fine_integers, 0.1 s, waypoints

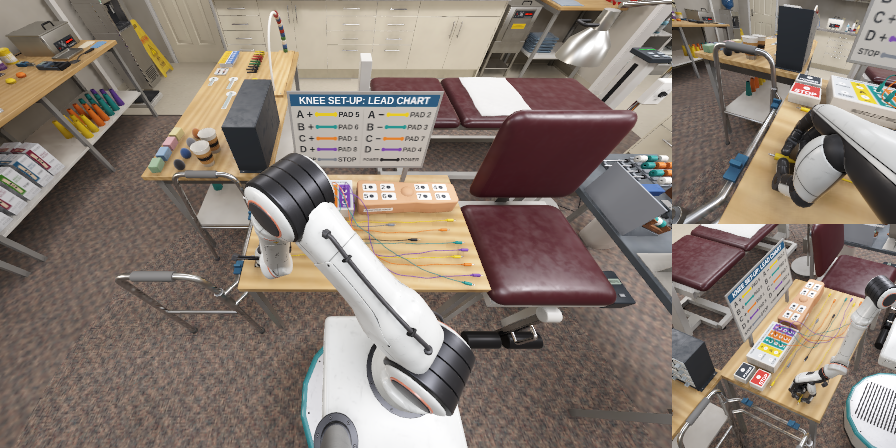R 469 467 -1, 1 45 -89, 100 -1 0, 0, tips 25 53 154, 26 79 156, 9 62 94, -14 58 84, -30 58 76. Base. Head 0 54. Camera 14 159 863, 58 0 -81, 0 -100 0
46866,46704,-62,-19680,-19540,-4734,0,2507,5254,15354,2609,7889,15564,892,6223,9374,-1384,5807,8430,-3028,5791,7555,0,0,0,12,9510

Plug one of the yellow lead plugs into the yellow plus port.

47219,46493,3709,-19579,-19630,-4748,0,2619,6388,14853,2812,6861,15042,892,6380,8904,-1429,5961,7980,-3046,5925,7224,5,2,-2,-85,9453
